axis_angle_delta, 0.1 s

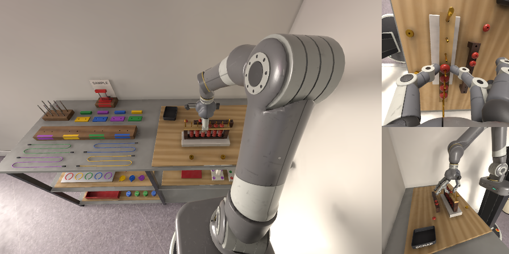R 549 -10 163, 5 -1 -100, 99 -14 5, 22, tips 0 -25 175, 30 116 163, 0 20 177, -30 117 163. Base. Camera 17 145 774, 65 -10 -76, -15 -99 0

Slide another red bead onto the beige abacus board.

position: 0.0 0.0 2.7; rotation: -0.17 -0.98 0.08 0.1; gripper: 0.7; thumb: 0.0 0.6 -0.2; index: 0.0 -0.8 0.5; middle: 0.0 -1.1 -0.3; ring: 0.0 -0.8 0.5
base: 0.0 0.0 0.0
